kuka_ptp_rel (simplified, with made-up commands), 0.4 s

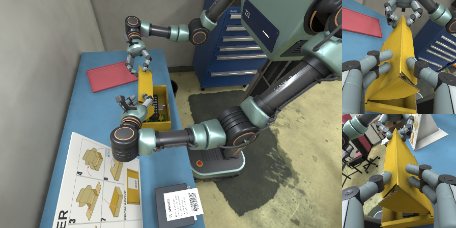R joints 23 8 76 79 -99 33, 519 -73 194, -8 94 -32, 90 -6 -42, 22, tips 0 -20 143, 12 18 145, -12 21 145. L joints 27 8 69 79 -104 29, 526 85 195, -15 -93 -32, -91 0 42, 21, tips 0 20 144, 12 -17 145, -12 -20 146. Torso joints 783. Base. Camera 495 501 662, -13 -58 -81, -99 14 6

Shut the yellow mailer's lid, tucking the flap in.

R: PTP_REL {A1 -2.78, A2 -0.06, A3 6.65, A4 -3.30, A5 1.35, A6 -6.52}
R: GRIP(0.7)
R: SET_thumb({thumb_x 0.0, thumb_y -1.1, thumb_z 2.1})
R: SET_index({index_x 0.0, index_y -0.5, index_z 1.2})
R: SET_middle({middle_x 0.0, middle_y -1.6, middle_z 1.2})
L: PTP_REL {A1 -3.12, A2 0.09, A3 7.48, A4 -2.72, A5 1.40, A6 -6.18}
L: GRIP(15.8)
L: SET_thumb({thumb_x 0.0, thumb_y 4.2, thumb_z 2.6})
L: SET_index({index_x 0.0, index_y -1.7, index_z 0.7})
L: SET_middle({middle_x 0.0, middle_y -1.5, middle_z 0.8})
